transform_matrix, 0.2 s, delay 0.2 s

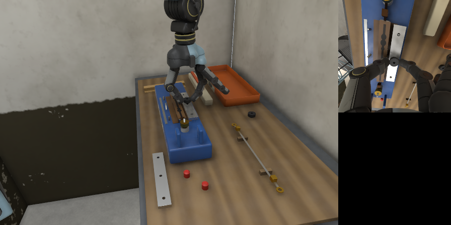R 703 -17 106, 0 0 -100, 87 -49 0, 22, tips 0 -25 176, 30 125 157, 0 20 179, -30 122 160. Camera 194 -494 455, 57 65 -50, 72 -69 -7
matrix: 0.491 0.871 0.005 0.703 0.871 -0.491 0.001 -0.017 0.004 0.004 -1.000 0.106; gripper: 0.022; thumb: 0.000 -0.025 0.176; index: 0.030 0.125 0.157; middle: 0.000 0.020 0.179; ring: -0.030 0.122 0.160

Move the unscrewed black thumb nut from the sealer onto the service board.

matrix: 0.389 0.921 0.006 0.704 0.921 -0.389 0.002 -0.017 0.004 0.005 -1.000 0.106; gripper: 0.004; thumb: 0.000 -0.014 0.172; index: 0.030 0.112 0.166; middle: 0.000 0.002 0.172; ring: -0.030 0.111 0.168
